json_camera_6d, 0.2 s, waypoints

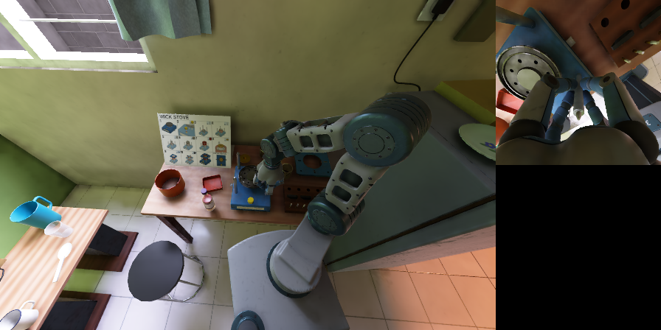R 86 92 744, 0 61 79, 2 79 -61, 14, tips 0 -15 158, 18 0 157, 0 17 157, -18 0 157. Base. Head -11 52. Camera 772, 0 -61 -79
{"arm": {"position": [0.086, 0.092, 0.744], "rotation": [1.000, -0.014, 0.014, 0.020, 0.794, -0.608], "gripper": 0.014, "thumb": [0.000, -0.015, 0.158], "index": [0.018, 0.000, 0.157], "middle": [0.000, 0.017, 0.157], "ring": [-0.018, 0.000, 0.157]}, "base": [0.000, 0.000, 0.000], "head": [-0.192, 0.912]}

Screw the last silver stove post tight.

{"arm": {"position": [0.086, 0.093, 0.744], "rotation": [0.896, 0.352, -0.271, -0.444, 0.706, -0.551], "gripper": 0.000, "thumb": [0.000, -0.001, 0.149], "index": [-0.006, 0.000, 0.144], "middle": [0.000, -0.008, 0.143], "ring": [0.006, 0.000, 0.144]}, "base": [0.000, 0.000, -0.001], "head": [-0.190, 0.912]}
